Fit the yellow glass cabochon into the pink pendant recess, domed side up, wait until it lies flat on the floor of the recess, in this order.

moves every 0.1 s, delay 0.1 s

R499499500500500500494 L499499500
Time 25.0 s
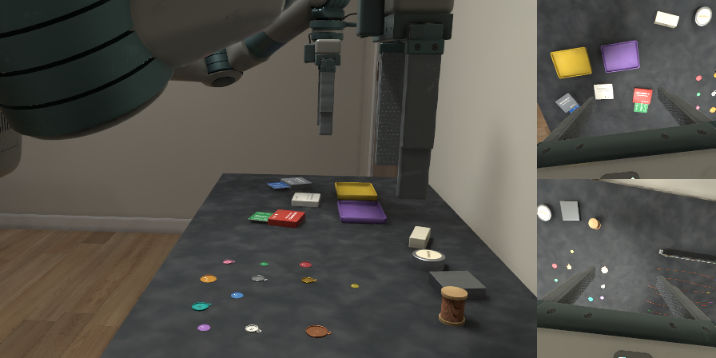C513 R533531378500600500494500400128e472498330 L529539521500600500494500400128e470506572

R499501503e501497502
R499505509500500500484e502494503 Le502499498
R499511520e503491506
R499518532500500500480e506491512
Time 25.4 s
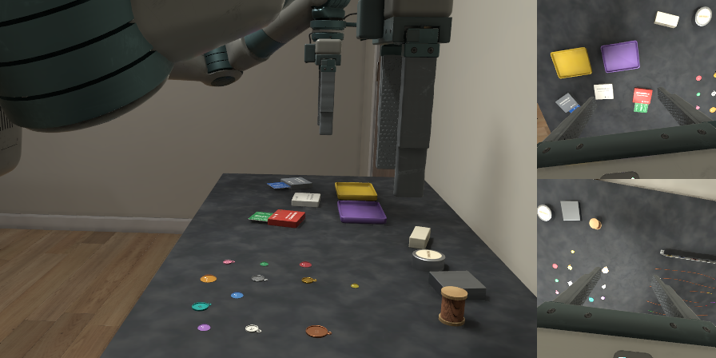C513 R533533381500600500494500400106e472496330 L529539521500600500494500400128e470506572

R499524544e510487519
R499530553500500500479e513491526 L499499499
R499533557e515501530
R499536558501500499480e518512536
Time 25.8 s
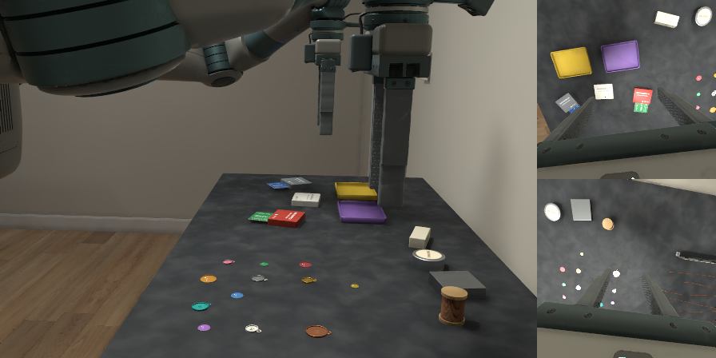C513 R533542397500600499494499400065e475493337 L529539521500600500494500400128e470506572

R500537557
R499539557501500500476
R500540556
R499541555
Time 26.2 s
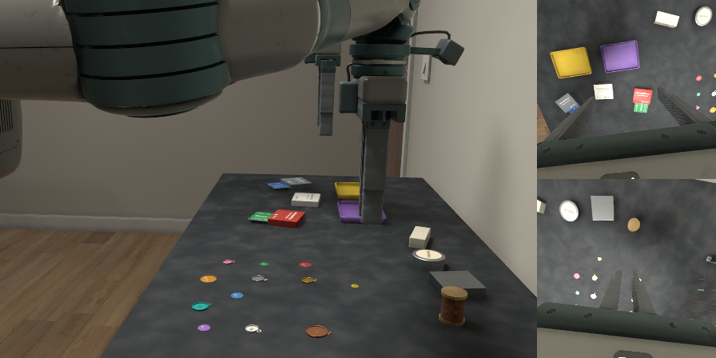C513 R533555416499600500494500400021e481500350 L529539521500600500494500400128e470506571

R499543550
R499543542
R499538529e504521525
R499530516e502514515
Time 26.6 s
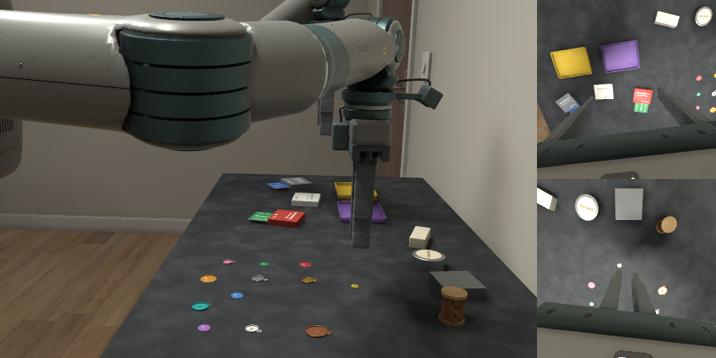C513 R533570432499600500494499400021e484508363 L529539522500600500494500400128e470506572

R499518506e500510506
R499510501e500506503
Re500504502
R499499499500500499500
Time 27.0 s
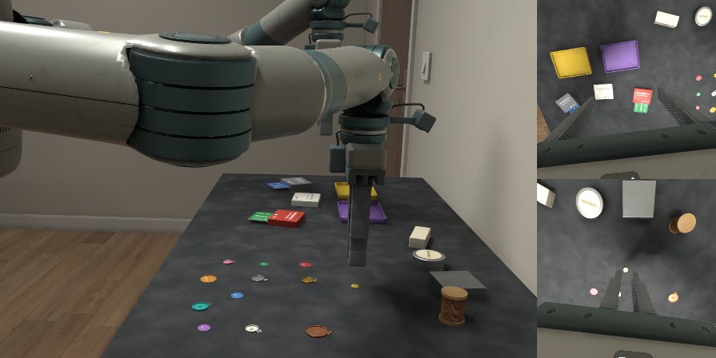C513 R533575433499600500494500400021e484510364 L529539521500600500494500400128e470506572

R499498499
hold
R499500499
R499503500
R499509500
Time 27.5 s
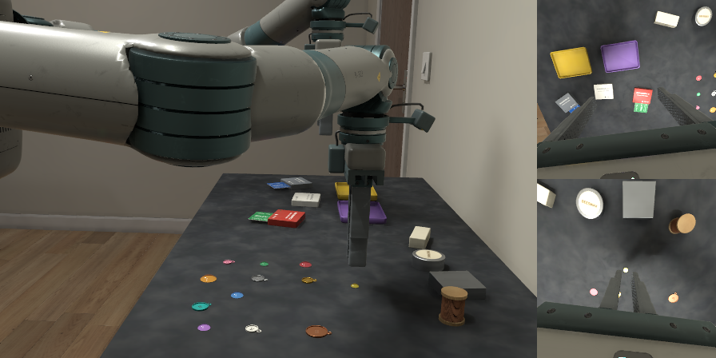C513 R533575433500600500494500400021e484510364 L529539521500600500494500400128e470506572

R499516500
R499522500
R499522500
R499518500
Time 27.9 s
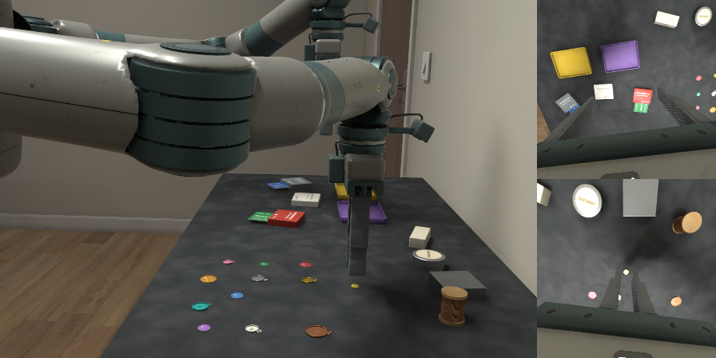C513 R533581434500600500494500400021e484514365 L529539521500600500494500400128e470506572

R499512500
R498508499
hold
R499502499
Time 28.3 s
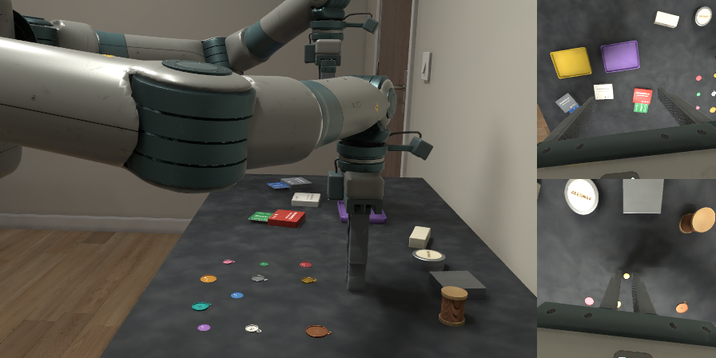C513 R533585434500600500494500400021e483516365 L529539521500600500494500400128e470506571

hold
hold
R499502499500500500497
hold
R499502499500500500497
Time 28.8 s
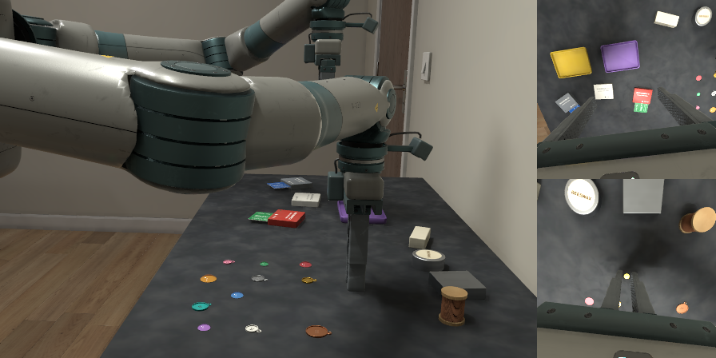C513 R534585434500600500494500400018e483516365 L529539521500600500494500400128e470506571

hold
R499502499500500500497
hold
R499502499500500500497
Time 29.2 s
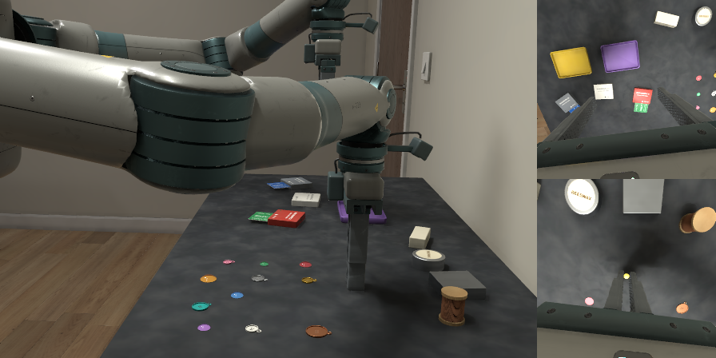C513 R533585434500600500494500400011e483516365 L529539521500600500494500400128e470506571

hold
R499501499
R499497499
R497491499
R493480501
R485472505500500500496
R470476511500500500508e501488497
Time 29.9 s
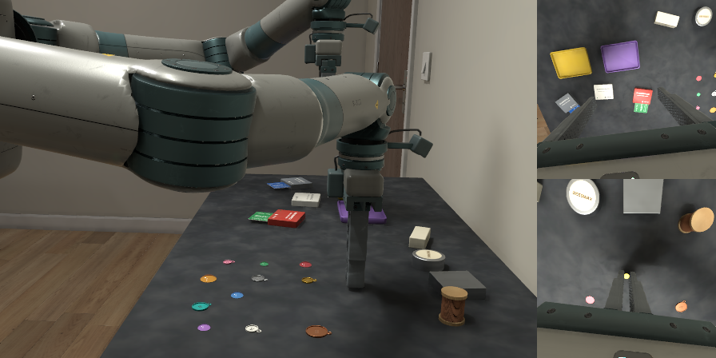C513 R533581434500600500494500400011e484514364 L529539521500600500494500400128e470506571

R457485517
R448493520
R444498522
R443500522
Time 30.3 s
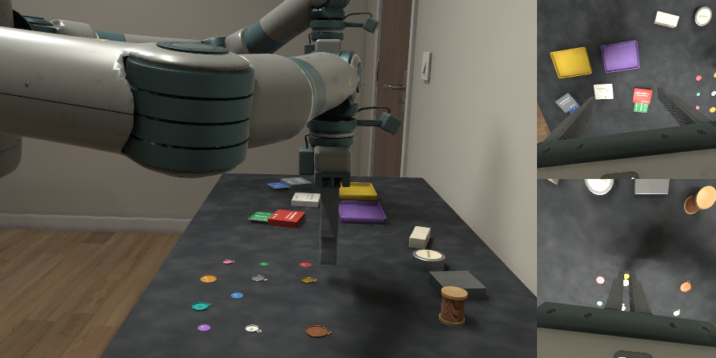C513 R519576440501600500494500400011e483513362 L529539521500600500494500400128e470506572

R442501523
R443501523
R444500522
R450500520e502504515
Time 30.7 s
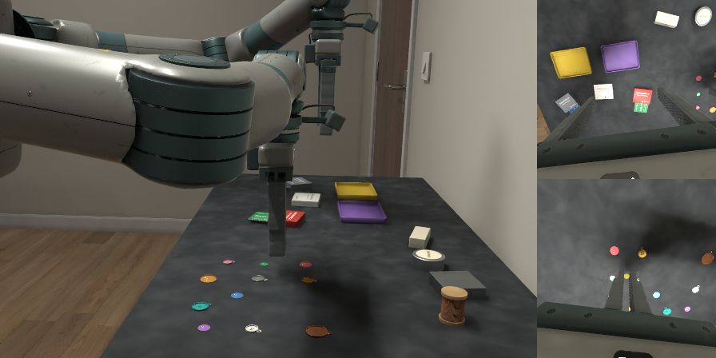C513 R500577448501600500494500400011e484516365 L529539521500600500494500400128e470506571

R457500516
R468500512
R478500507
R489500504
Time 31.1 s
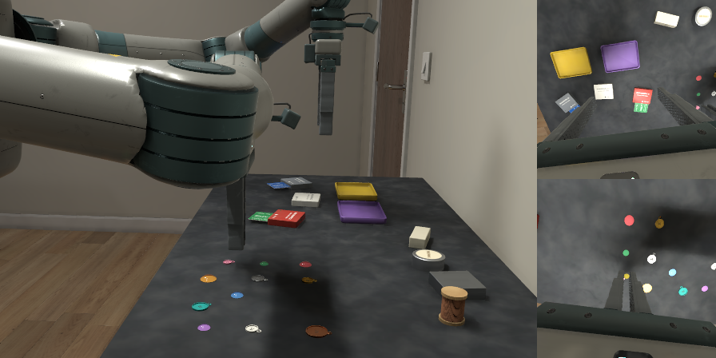C513 R487577453500600500494500400011e484516369 L529539521500600500494500400128e470506571

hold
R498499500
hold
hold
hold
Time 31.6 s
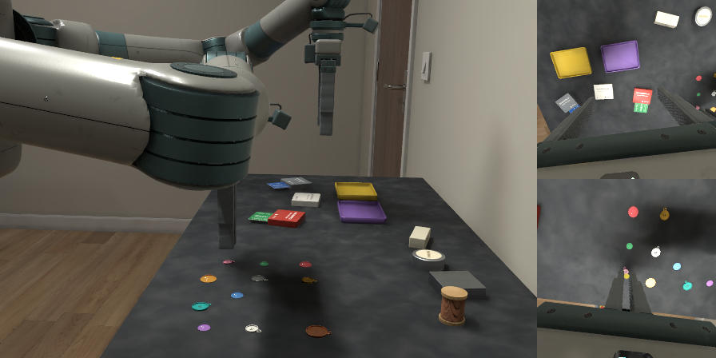C513 R485577454500600500494500400012e484517370 L529539521500600500494500400128e470506571

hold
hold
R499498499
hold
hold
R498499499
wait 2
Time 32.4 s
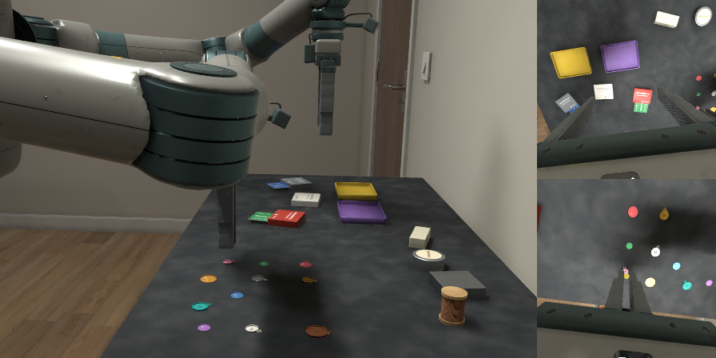C513 R485577454500600500494500400012e484516370 L529539521500600500494500400128e470506571

R499500499
R499502499
R499505500
R499511500
R499515501
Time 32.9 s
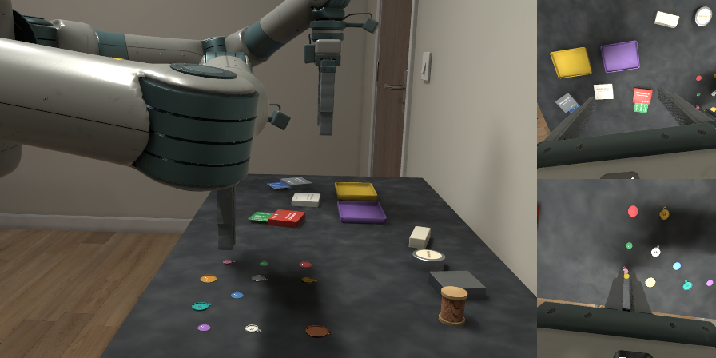C513 R485578454500600500494500400012e484518370 L529539521500600500494500400128e470506571

R499515501
R499513500
R499509500
R499505499
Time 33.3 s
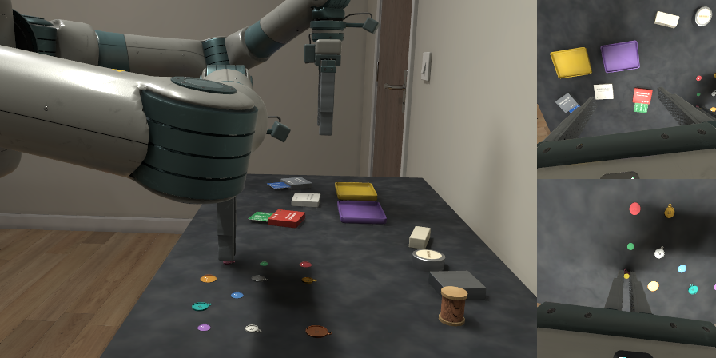C513 R485583455500600500494500400012e483521370 L529539521500600500494500400128e470506571

R499502499
hold
hold
hold
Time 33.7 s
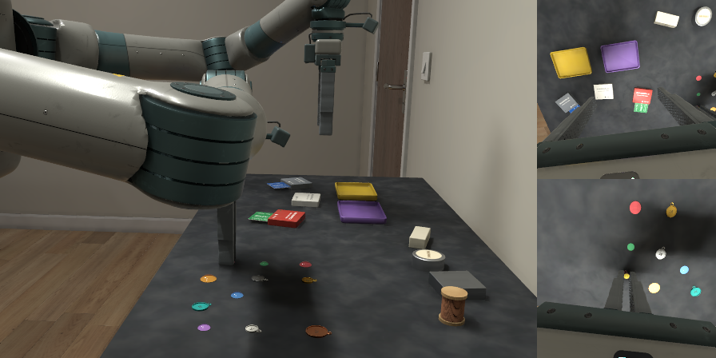C513 R485584455500600500494500400012e483521370 L529539521500600500494500400128e470506571

R499500499500500500510
R499500499500500500505
hold
hold
hold
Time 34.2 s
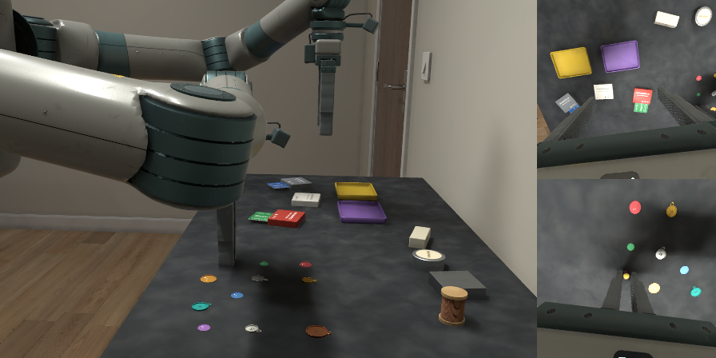C513 R485584455500600500494500400017e483521370 L529539521500600500494500400128e470506571

hold
R499494500
R499488499500500500515
R499478499
R499468499500500499540
R499457499500500499540
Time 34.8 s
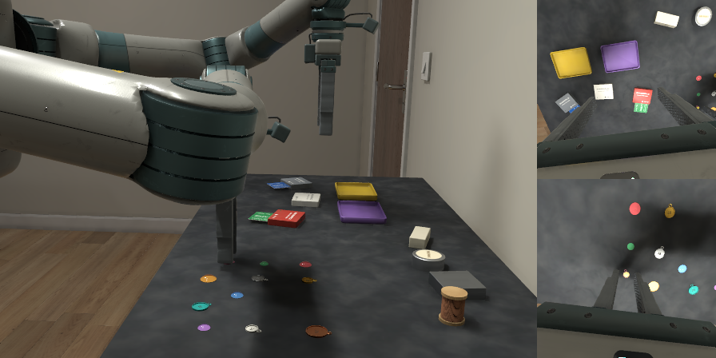C513 R485580454500600500494500400046e484518370 L529539521500600500494500400128e470506571

R499450500500500500540
R499450499500500500540
R499455500500500500528e503465500
R499467499e502470499
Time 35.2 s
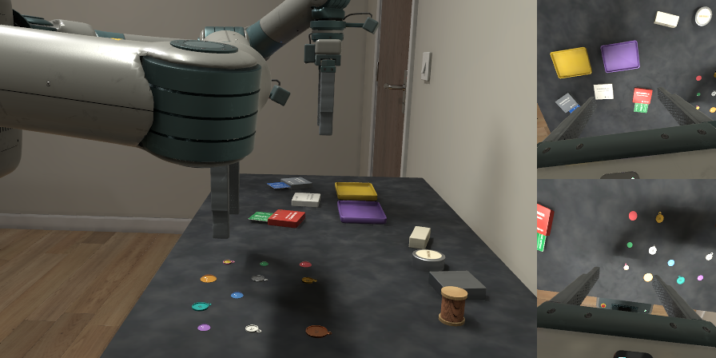C513 R485564455500600500494500400125e485508371 L529539521500600500494500400128e470506571

R499477499e501477499
R499488499e500490500 Le502502498
hold
hold
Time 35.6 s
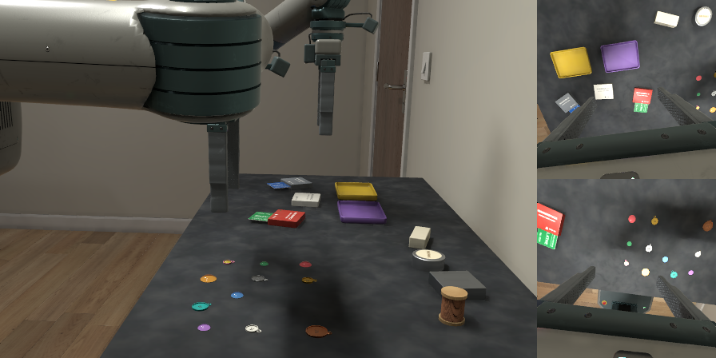C513 R485557455501600500494500400128e486501371 L529539521500600500494500400128e470506572

hold
hold
hold
hold
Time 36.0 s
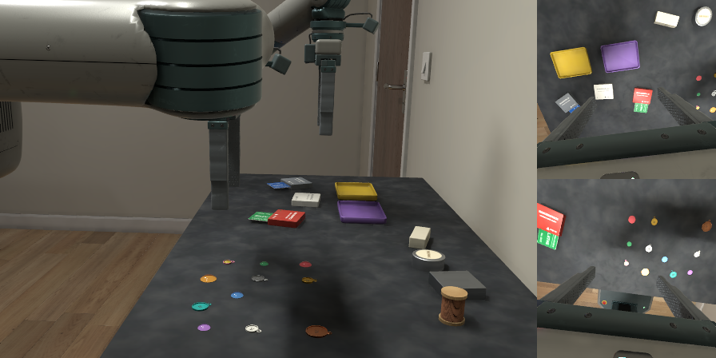C513 R485557455500600500494500400128e486501371 L529539521500600500494500400128e470506571

hold
hold
hold
hold
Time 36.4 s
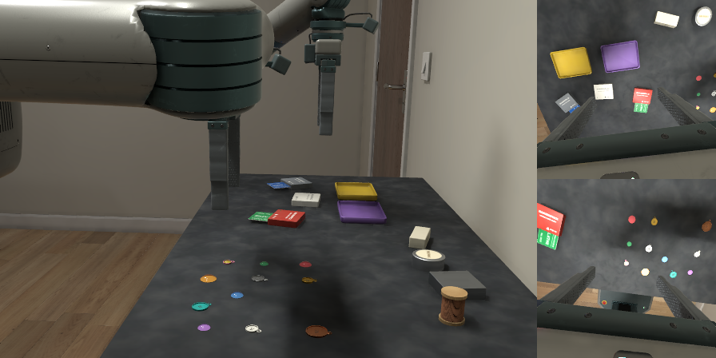C513 R485557455500600500494500400128e486501371 L529539521500600500494500400128e470506571

hold
hold
hold
hold
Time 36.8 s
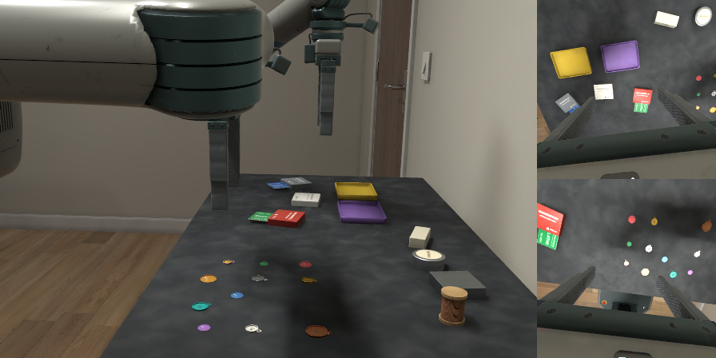C513 R485557455500600500494500400128e486501371 L529539521500600500494500400128e470506571

hold
hold
hold
hold
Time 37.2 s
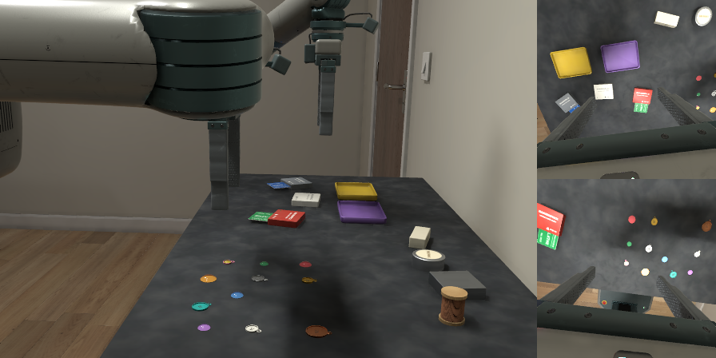C513 R485557455500600500494500400128e486501371 L529539521500600500494500400128e470506571

done
